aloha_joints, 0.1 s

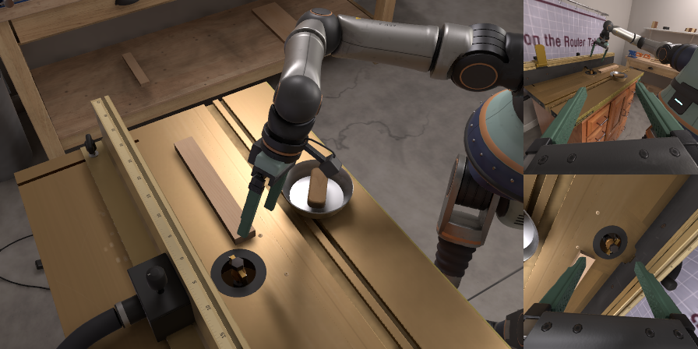R joints -8 93 22 98 -100 91 -67, 403 -550 135, 25 -21 -95, 93 -23 29, 80. L joints 47 35 -19 88 130 -87 136, 435 113 236, -20 -98 -7, -96 18 22, 80. Torso joints 356. Camera 908 -382 824, -64 -20 -74, -28 96 -2
[0.817, 0.616, -0.340, 1.540, 2.276, -1.521, 2.374, 1.00, -0.133, 1.621, 0.379, 1.709, -1.740, 1.589, -1.177, 1.00, 0.356]

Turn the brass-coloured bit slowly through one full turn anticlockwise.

[0.817, 0.617, -0.339, 1.542, 2.275, -1.519, 2.374, 1.00, -0.049, 1.489, 0.432, 1.831, -1.871, 1.730, -1.151, 1.00, 0.356]
